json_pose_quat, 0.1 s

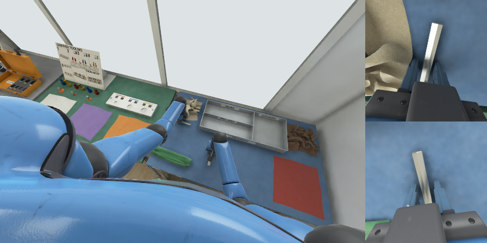R 425 -80 16, 0 0 -100, -2 -100 0, 32. L 596 187 13, 0 -1 -100, -100 7 0, 32. Base. Camera 95 20 896, 49 15 -86, 29 -96 0
{"right": {"position": [0.425, -0.080, 0.016], "rotation": [0.001, -1.000, 0.011, -0.002], "gripper": 0.032}, "left": {"position": [0.596, 0.187, 0.013], "rotation": [0.002, 0.683, -0.730, 0.002], "gripper": 0.032}, "base": [0.000, 0.000, 0.000]}

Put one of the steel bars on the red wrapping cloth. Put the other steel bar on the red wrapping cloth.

{"right": {"gripper": 0.000}, "left": {"position": [0.596, 0.187, 0.014], "rotation": [0.002, 0.684, -0.730, 0.002], "gripper": 0.000}}
